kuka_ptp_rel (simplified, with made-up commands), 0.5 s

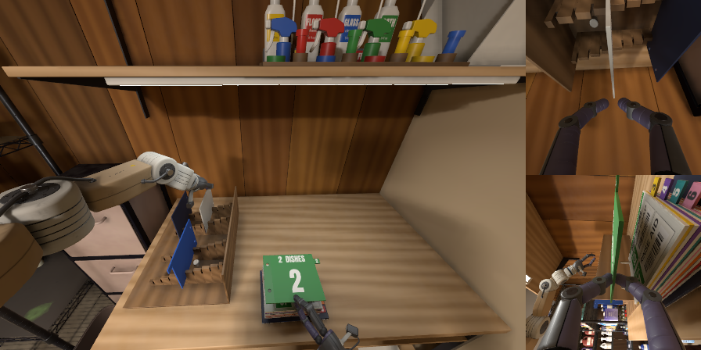R joints -22 21 -37 97 13 23 -173, 333 -109 928, 87 50 0, 0 1 -100, 0, tips 0 -7 145, 0 7 146. L joints 87 14 -94 45 -43 -22 23, 705 228 1067, 72 1 -70, 0 100 1, 13, tips 0 15 145, 0 -14 146. Torso joints 611. Base. Head -2 32. Camera 105 -2 1503, 85 -3 -53, -3 -100 0

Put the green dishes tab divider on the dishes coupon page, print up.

R: PTP_REL {A1 0.65, A2 -0.18, A3 -1.02, A4 -1.73, A5 1.17, A6 1.21, A7 0.19}
R: GRIP(0.4)
L: PTP_REL {A1 -0.11, A2 0.05, A3 -0.05, A4 0.10, A5 0.13, A6 -0.06, A7 0.02}
L: GRIP(12.0)
SET_torso({t1 1.1})
